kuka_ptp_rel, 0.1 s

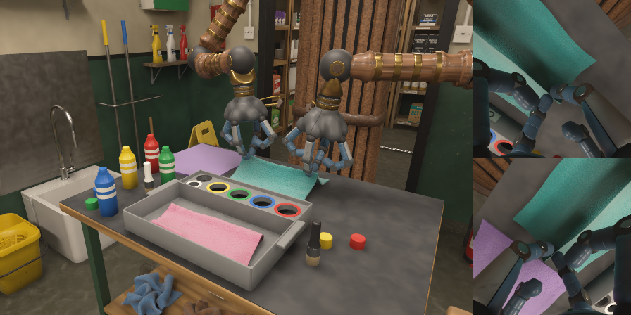R joints 74 38 -121 123 35 -92 62, 422 -102 64, 1 12 -99, 100 -5 1, 2, tips 0 -9 178, 34 0 132, 0 12 179, -34 0 132. L joints 64 50 -122 122 42 -82 67, 432 110 63, 2 -13 -99, -100 6 -3, 2, tips 0 9 178, 35 0 132, 0 -12 179, -34 0 132. Torso joints 503. Base. Camera 1231 398 428, -77 -52 -37, -56 83 0

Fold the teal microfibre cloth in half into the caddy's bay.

R: PTP_REL {A1 -0.25, A2 0.11, A3 0.74, A4 0.69, A5 0.50, A6 -0.84, A7 -0.08}
R: GRIP(0.0)
L: PTP_REL {A1 -0.06, A2 0.24, A3 0.59, A4 0.71, A5 0.46, A6 -0.69, A7 0.43}
L: GRIP(0.5)
